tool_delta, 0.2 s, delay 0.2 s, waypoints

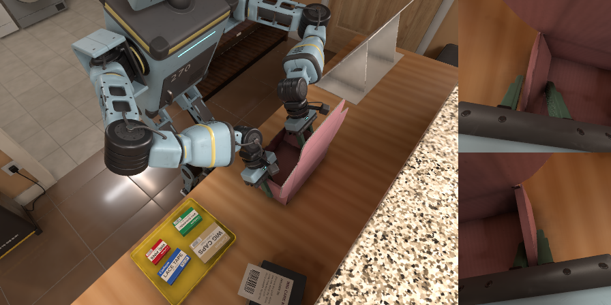R 77 769 411, 35 88 -32, -65 -2 -76, 9. L 216 753 581, 31 90 -31, -66 -3 -75, 38. Base. Camera 1590, -6 80 59, 100 7 0

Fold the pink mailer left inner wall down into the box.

R493500512497504498497 L502487507502507501479 B500500500
